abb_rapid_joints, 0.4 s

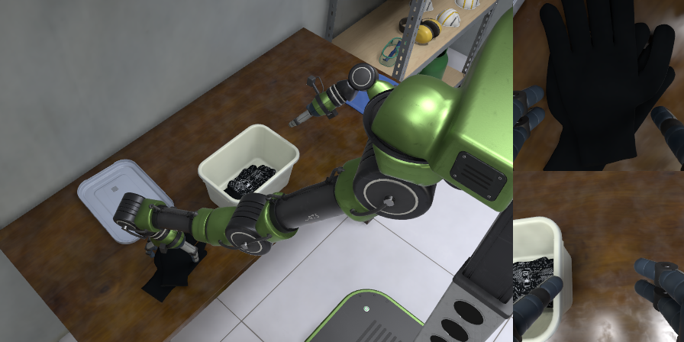R joints 1 -6 114 44 -78 80, 548 -149 200, 57 4 -82, -1 -100 -5, 69, tips 0 -44 146, 12 42 147, -12 43 146. L joints 22 33 41 12 -112 9, 553 374 36, 7 -9 -99, -84 -54 -1, 105, tips 0 61 146, 12 -60 147, -12 -61 147. Torso joints 721. Camera -101 737 1303, 43 -45 -78, -72 -69 1
T_ROB_R: MoveAbsJ [1.3,-5.7,114.4,44.2,-77.6,79.6], vmax, fine, tool0;
T_ROB_R: g_MoveTo 69.4;
T_ROB_R: Set_thumb [0.0,-43.9,145.6];
T_ROB_R: Set_index [11.5,42.4,146.6];
T_ROB_R: Set_middle [-11.5,42.8,146.3];
T_ROB_L: MoveAbsJ [22.1,33.2,41.0,12.3,-112.1,8.6], vmax, fine, tool0;
T_ROB_L: g_MoveTo 104.6;
T_ROB_L: Set_thumb [0.0,61.2,145.8];
T_ROB_L: Set_index [11.5,-60.5,146.8];
T_ROB_L: Set_middle [-11.5,-60.5,146.8];
Set_torso [721.4];

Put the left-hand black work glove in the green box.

T_ROB_R: MoveAbsJ [1.4,-5.7,114.4,44.2,-77.6,79.6], vmax, fine, tool0;
T_ROB_R: g_MoveTo 69.7;
T_ROB_R: Set_thumb [0.0,-43.4,145.6];
T_ROB_R: Set_index [11.5,42.7,146.5];
T_ROB_L: MoveAbsJ [22.1,33.7,39.8,12.1,-111.7,8.5], vmax, fine, tool0;
T_ROB_L: g_MoveTo 104.9;
T_ROB_L: Set_thumb [0.0,61.0,145.6];
T_ROB_L: Set_index [11.5,-60.0,146.6];
T_ROB_L: Set_middle [-11.5,-60.4,146.6];
